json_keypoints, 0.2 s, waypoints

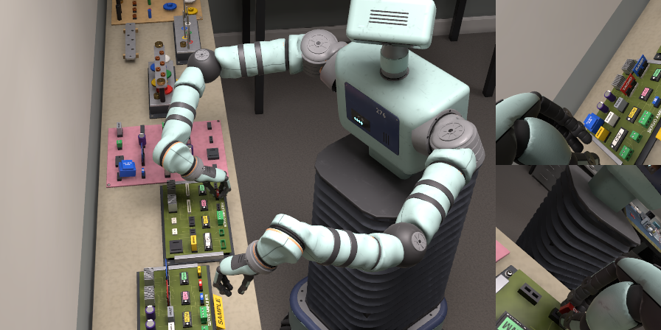R 448 -200 838, -11 -3 -99, -84 54 7, 0, tips 13 33 104, 20 45 106, 6 46 105. L 680 202 1024, 0 0 -100, -71 70 0, 10, tips 13 -28 105, 18 -51 105, 4 -51 106. Base. Camera 1195 930 2160, -44 -59 -67, -80 60 0
{"right": {"points": [460.9, -196.8, 957.2, 456.4, -205.8, 837.2, 439.7, -194.9, 838.7], "thumb": [13.2, 33.3, 104.2], "index": [20.0, 44.6, 105.8], "middle": [5.7, 45.6, 105.3]}, "left": {"points": [680.1, 201.4, 1143.7, 669.5, 212.2, 1023.7, 690.9, 190.9, 1023.7], "thumb": [12.8, -28.0, 104.7], "index": [17.8, -50.6, 105.2], "middle": [3.6, -51.0, 105.5]}, "base": [0.0, 0.0, 0.000]}

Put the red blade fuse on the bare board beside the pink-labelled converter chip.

{"right": {"points": [456.1, -204.3, 951.1, 455.6, -207.8, 830.8, 438.7, -196.9, 832.2], "thumb": [17.1, 52.3, 96.6], "index": [17.5, 33.6, 101.0], "middle": [4.3, 36.2, 101.1]}, "left": {"points": [680.6, 200.6, 1144.0, 670.0, 211.5, 1024.0, 691.4, 190.4, 1023.9], "index": [17.7, -50.9, 105.8], "middle": [3.6, -51.1, 105.6]}}
